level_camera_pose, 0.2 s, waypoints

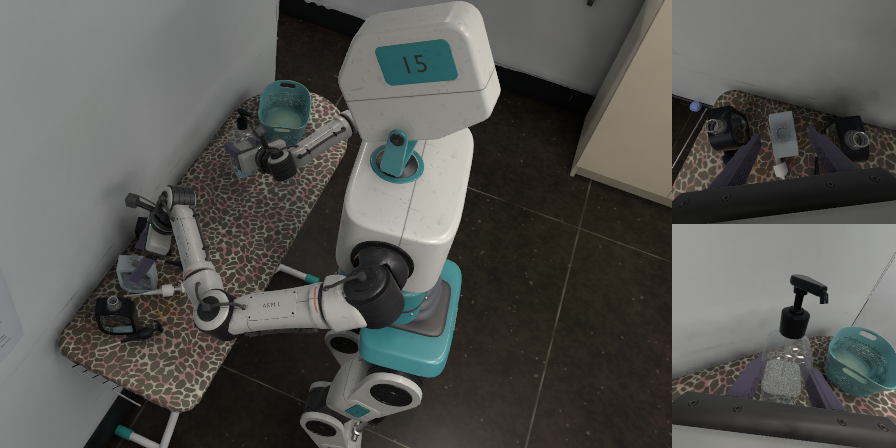R -128 1399 1375, -47 48 74, 84 -1 54, 61. L -332 1402 964, -43 90 -1, -3 0 100, 85. Base. Camera 2207, 8 78 62, 100 -10 0
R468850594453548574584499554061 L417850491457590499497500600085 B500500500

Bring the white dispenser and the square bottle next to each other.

R468849594453548574584499554053 L414856491456590499496500600085
